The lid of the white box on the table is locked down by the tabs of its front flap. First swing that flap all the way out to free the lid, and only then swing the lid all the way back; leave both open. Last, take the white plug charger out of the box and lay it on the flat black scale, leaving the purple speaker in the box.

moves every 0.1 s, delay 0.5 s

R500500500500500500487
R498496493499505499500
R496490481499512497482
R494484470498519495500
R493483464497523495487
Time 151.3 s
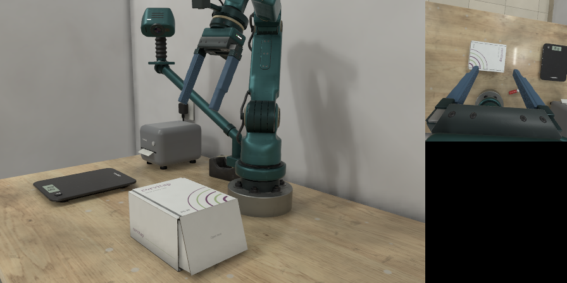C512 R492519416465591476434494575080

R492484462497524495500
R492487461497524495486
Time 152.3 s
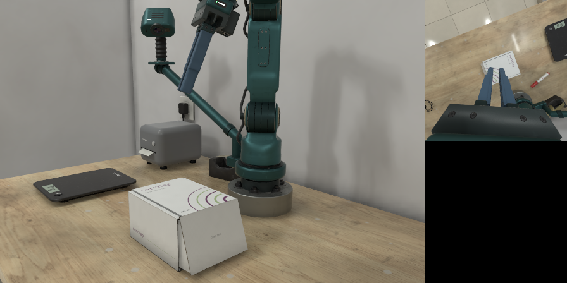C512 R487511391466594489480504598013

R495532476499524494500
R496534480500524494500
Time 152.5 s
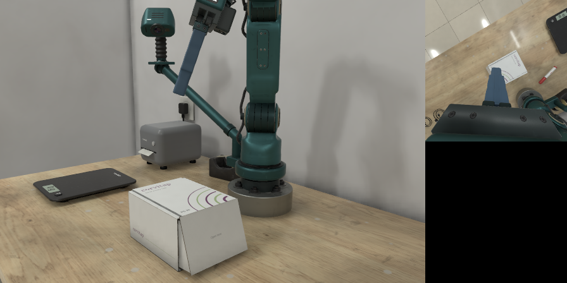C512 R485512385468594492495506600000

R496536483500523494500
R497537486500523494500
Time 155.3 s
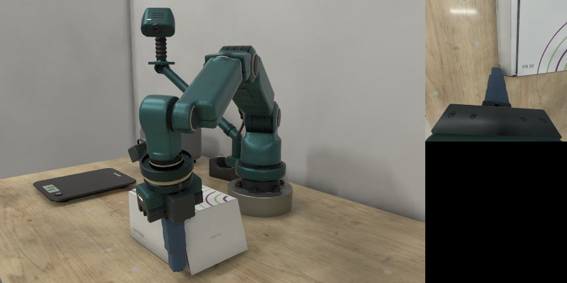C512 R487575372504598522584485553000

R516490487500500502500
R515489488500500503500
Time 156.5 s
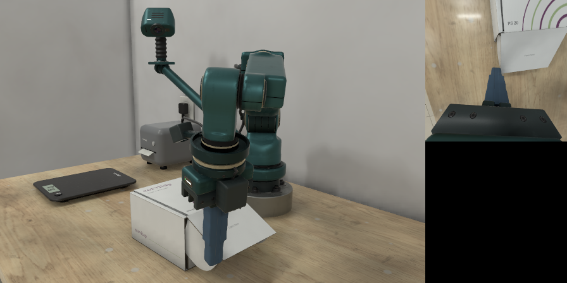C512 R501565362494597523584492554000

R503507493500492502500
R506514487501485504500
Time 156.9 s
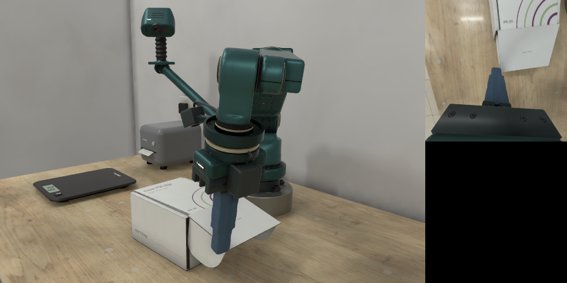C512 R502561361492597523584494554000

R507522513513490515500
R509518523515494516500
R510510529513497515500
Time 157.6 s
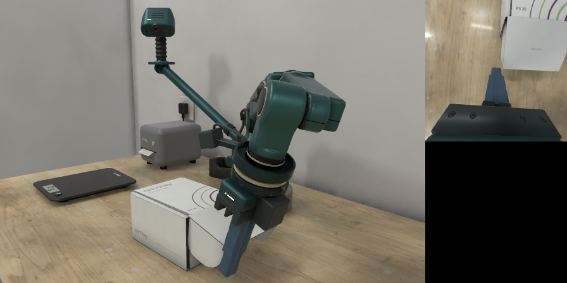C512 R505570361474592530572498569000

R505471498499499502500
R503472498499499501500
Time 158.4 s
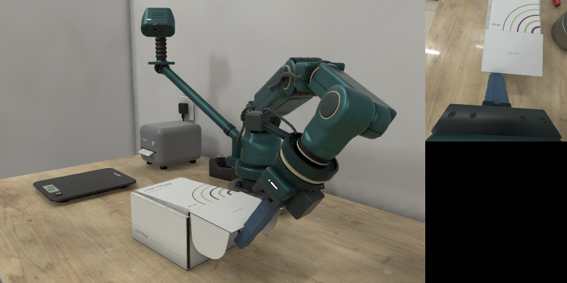C512 R510562368459583538570502572000

R489444514497492501500
R483442520498491502500
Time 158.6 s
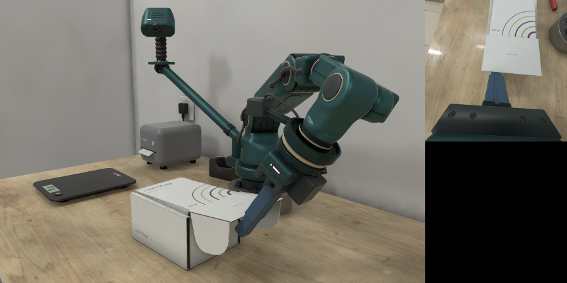C512 R510556368458583537569503572000

R477443527498491503500
R470447533499491503500
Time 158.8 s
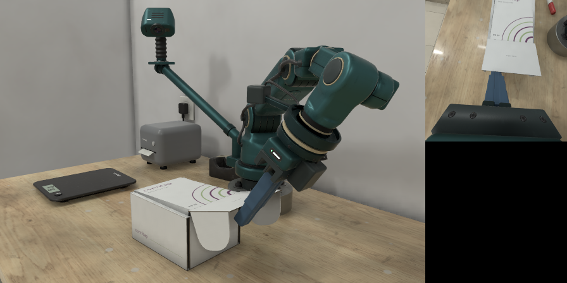C512 R509551369457583535568504573000

R465453538500491502500
R460460542501492501500
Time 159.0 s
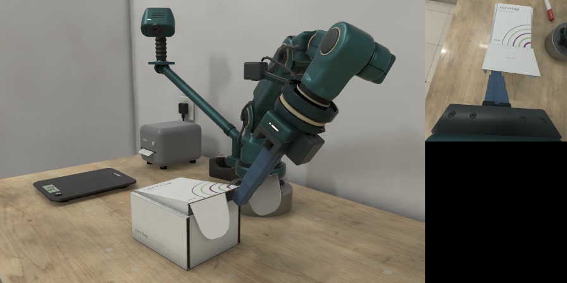C512 R508545370456584532566505575000

R457467545501492500500
R455475547500493498500
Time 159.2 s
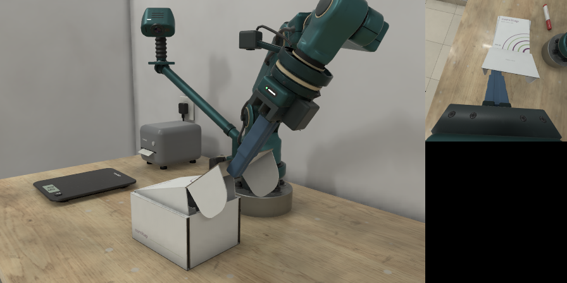C512 R506535373454584528562507578000

R454482549499493497500
R453489550499493496500
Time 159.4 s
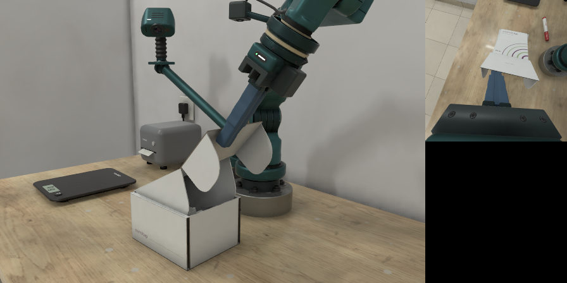C512 R500524379451584524556509582000

R453496550498492496500
R453503550498492496500
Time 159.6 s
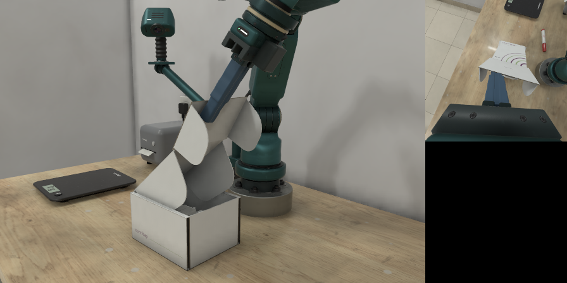C512 R493517386450584522552509585000

R453510550498492496500
R453517549498492495500
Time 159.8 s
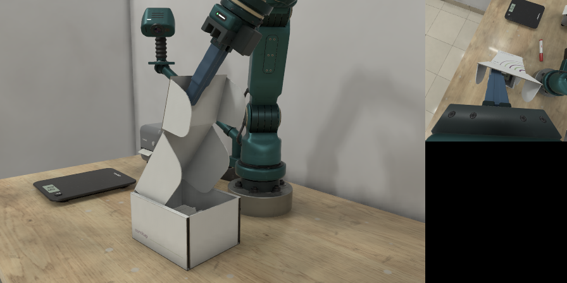C512 R486513394450585519548509587000

R455524547497491495500
R457531545497491495500
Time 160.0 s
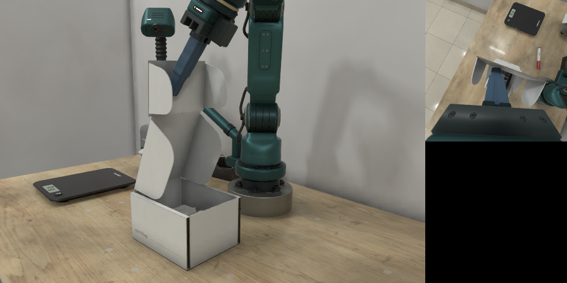C512 R480512400451586517546509588000

R459537542497491495500
R462544539497491495500
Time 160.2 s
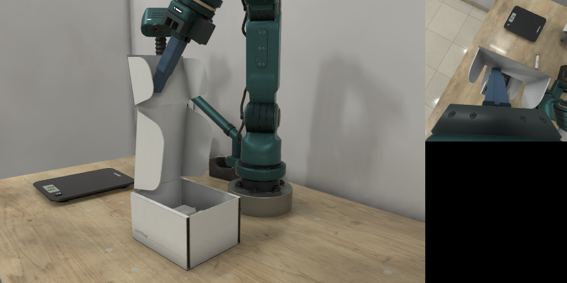C512 R472512409453587513542509590000

R466550535497490495500
R471557530497490495500
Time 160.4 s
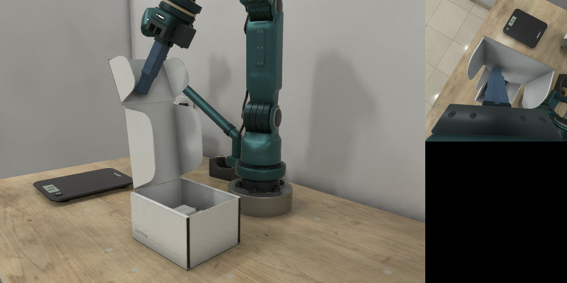C512 R462515419456589509537509593000

R476562525498490494500
R483567519499490493500
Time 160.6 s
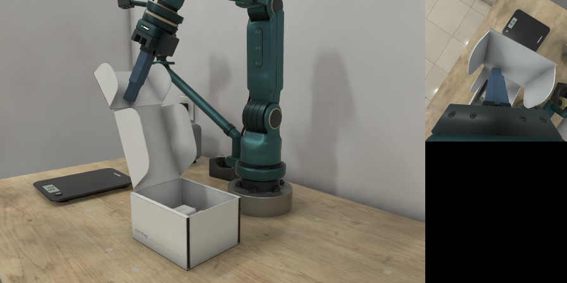C512 R455520426459591505532510594000

R489569512500490493500
R496565505501491494500
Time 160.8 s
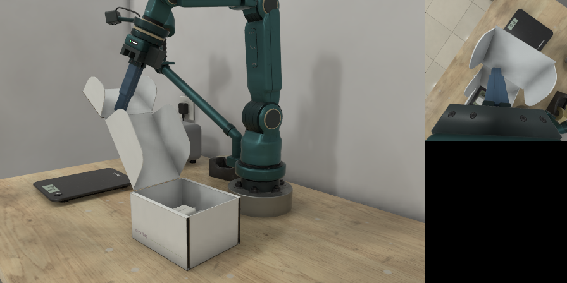C512 R449527433462592501527510596000

R501559500501492495500
R504547497502494496500
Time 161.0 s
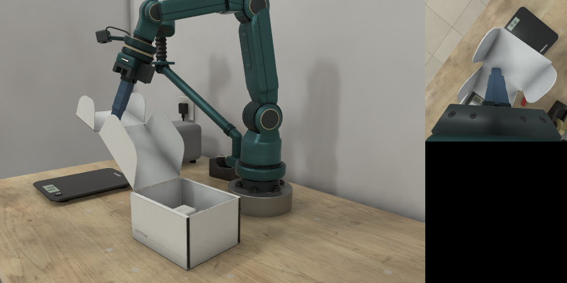C512 R445537438465594497521512597000

R505536496502495497500
R503522496
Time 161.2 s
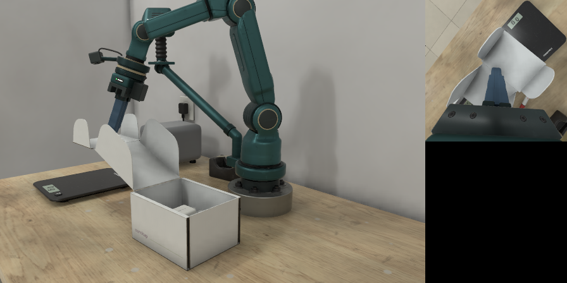C512 R442548441469595494516511598000

R502511498501498499500
hold
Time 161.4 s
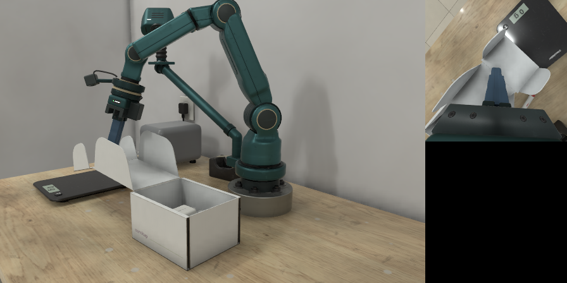C512 R441559441473596493511510599000

hold
hold
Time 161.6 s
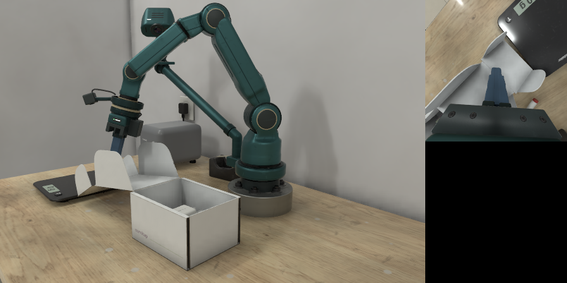C512 R442566441475597493508509599000

R506480494503493503500
R514461488505487505500
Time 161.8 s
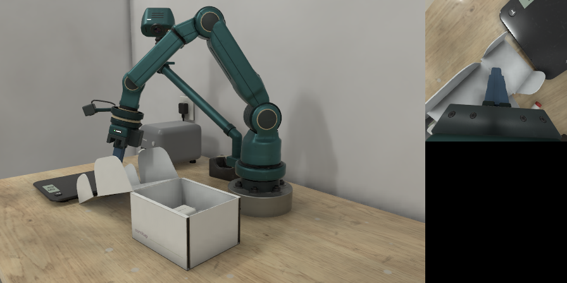C512 R442570440476597493506508599000

R526450478506481506500
R535453472506478505500
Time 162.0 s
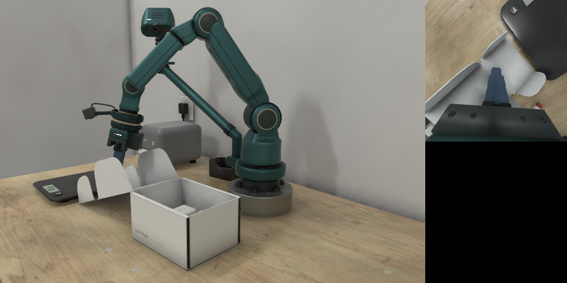C512 R443571440477597494505508600000

R542463466505477503500
R545471463504476502500
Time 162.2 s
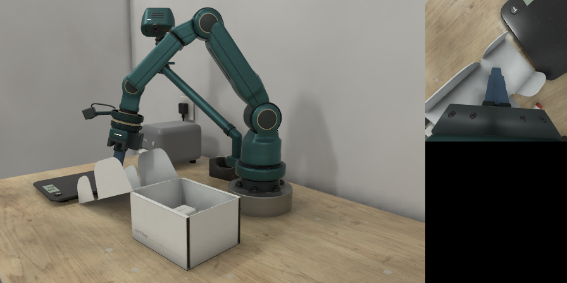C512 R443570440477597494505508600000

R547478462502476501500
R547484462501476501500
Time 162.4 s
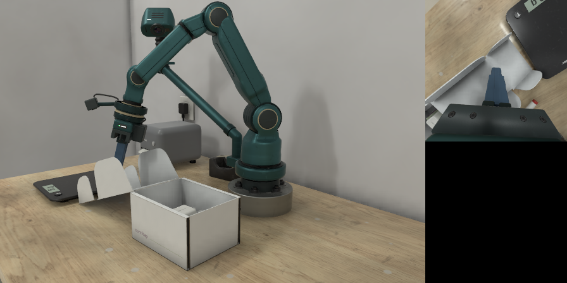C512 R446561437473596495494503600000

R547489462500476500500
R547494462500476499540
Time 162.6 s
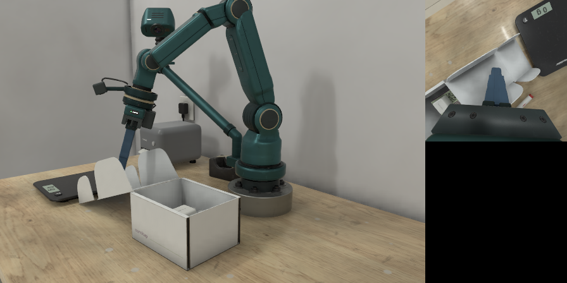C512 R453554432471596495481500598000

R546500463500476497540
R545506464499477496540
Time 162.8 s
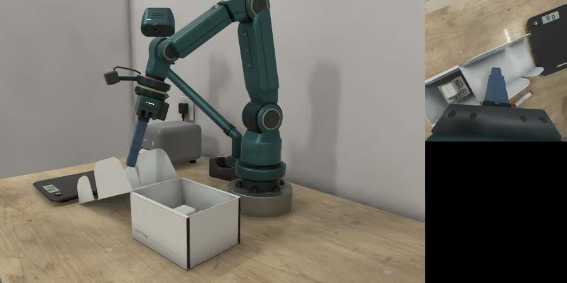C512 R460550425471595493467497594000

R540513468499481496520
R534518473498487496500
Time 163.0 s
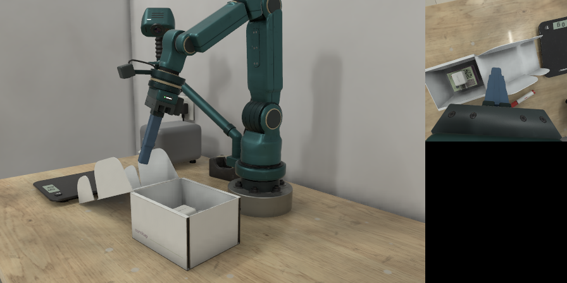C512 R466548421471595490458496591000

R523515482499493497500
hold
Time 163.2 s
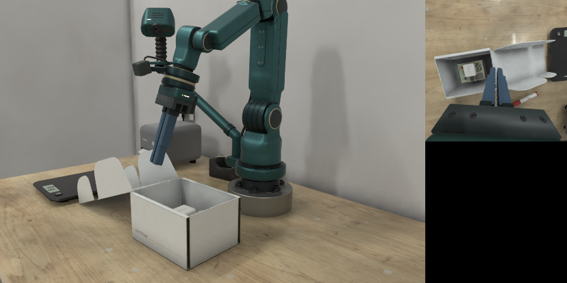C512 R476547413473595486443496582034

hold
R501501499
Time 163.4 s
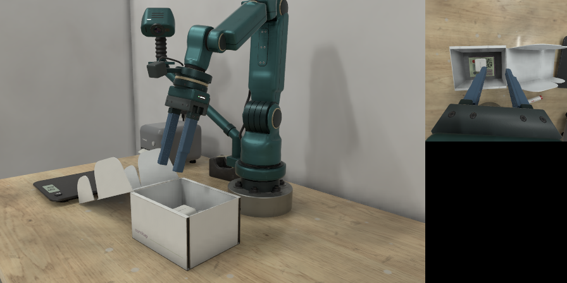C512 R482548408477596483433497575054

hold
hold
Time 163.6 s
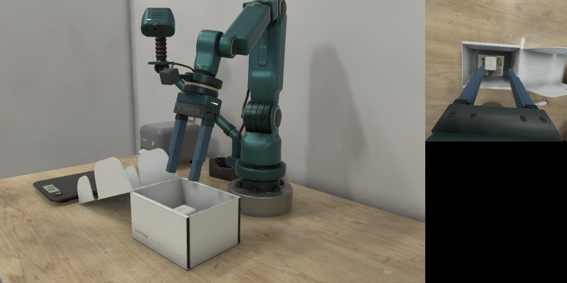C512 R486551405479596481430498571054

R497515497
R494529494
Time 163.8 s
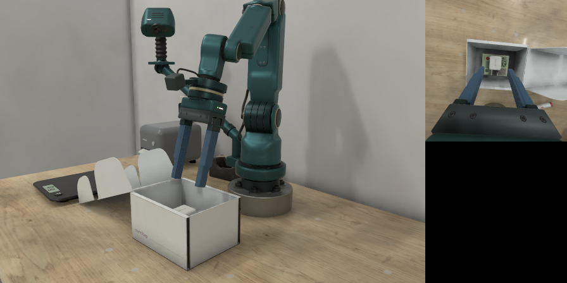C512 R488552403480596481429499570054

R493537493
R493534493
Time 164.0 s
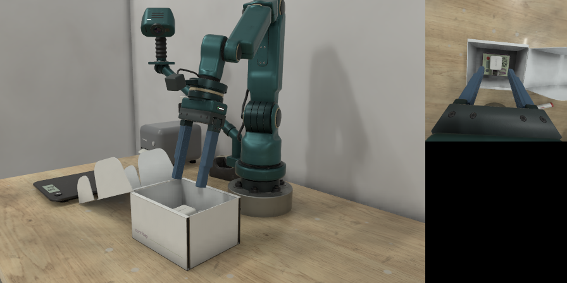C512 R488552403480596481429500570054

R495525495
R497518496
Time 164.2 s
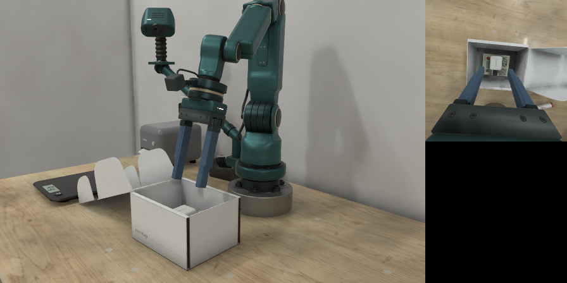C512 R488553403480596480429500570054

R498510498
R499506498
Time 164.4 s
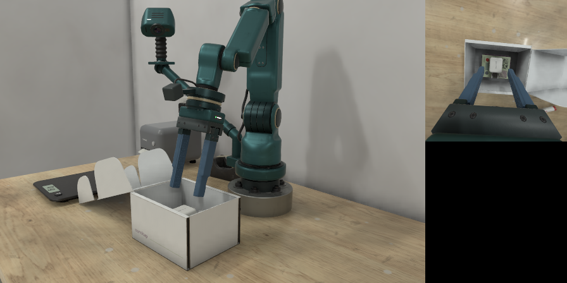C512 R487559402481596481429500570054

hold
hold
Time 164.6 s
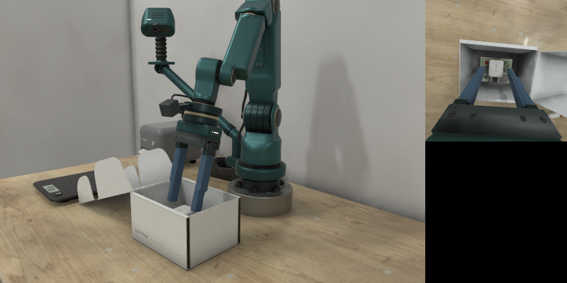C512 R486564401481596481429500570054

hold
R500500500500500500470
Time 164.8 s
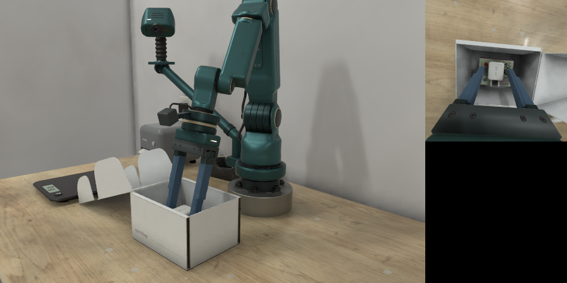C512 R485566400481596481429500570054

hold
hold
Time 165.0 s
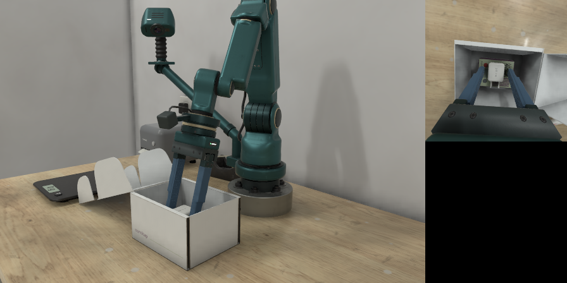C512 R485567400480596481429500570054

hold
R500498500
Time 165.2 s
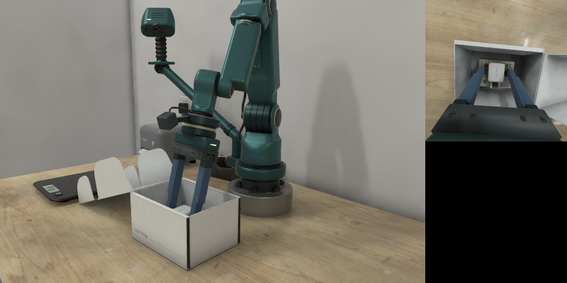C512 R485567400480596481429500570054

R500492500
R500483500
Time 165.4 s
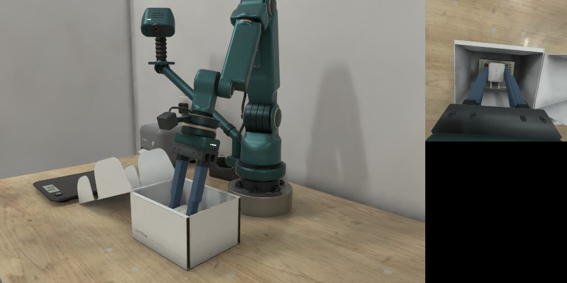C512 R485567400480596481429500570035

R500469500
R500457500
R500446500
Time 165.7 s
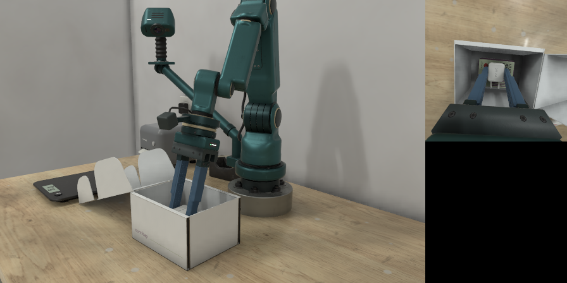C512 R485567400481596481429500570035

R500443500
R500457500
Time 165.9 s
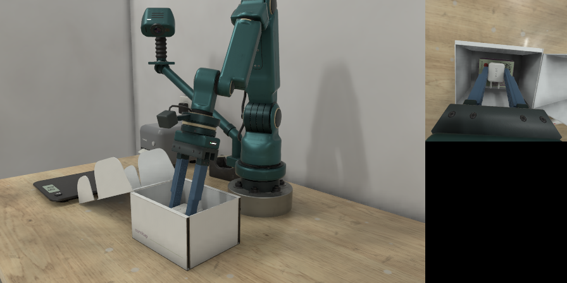C512 R485565400480596481429500570035

hold
R500493501
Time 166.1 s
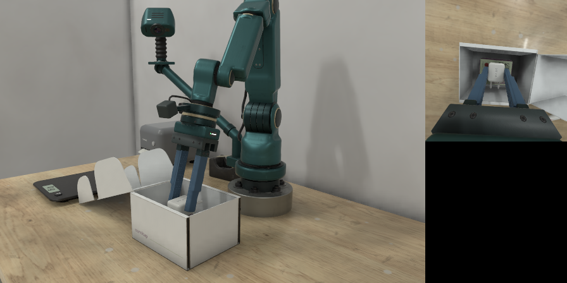C512 R485559400480596481429500571035

hold
hold
